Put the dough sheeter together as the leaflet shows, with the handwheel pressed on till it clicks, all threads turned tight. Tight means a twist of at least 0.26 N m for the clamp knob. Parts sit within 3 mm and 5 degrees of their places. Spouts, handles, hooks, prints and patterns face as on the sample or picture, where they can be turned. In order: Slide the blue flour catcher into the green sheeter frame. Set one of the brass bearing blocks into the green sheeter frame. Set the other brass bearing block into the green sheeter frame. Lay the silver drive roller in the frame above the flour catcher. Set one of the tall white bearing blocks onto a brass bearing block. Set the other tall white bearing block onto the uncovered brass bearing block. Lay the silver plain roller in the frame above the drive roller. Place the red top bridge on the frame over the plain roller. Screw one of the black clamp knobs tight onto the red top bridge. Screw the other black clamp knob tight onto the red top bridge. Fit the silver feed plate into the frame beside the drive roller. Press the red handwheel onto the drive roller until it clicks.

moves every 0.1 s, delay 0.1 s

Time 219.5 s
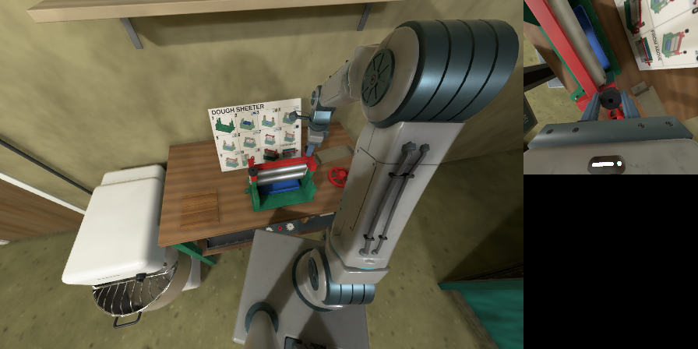C557 R546641366500600499529501596037e542530296 E511556

R501501499499558500500
R501501499499551500500
R501501499499541500500
R501501499499524500500
hold
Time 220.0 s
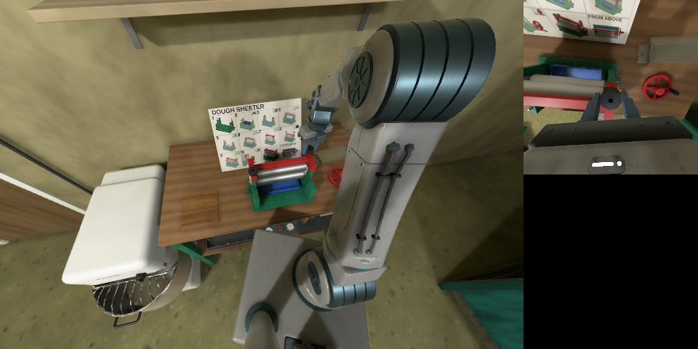C557 R546641366500600499595501530037e537531296 E511556

R501501499499501500500
hold
R501501499499497500511
R501501499499485500500
R501500500499470500500
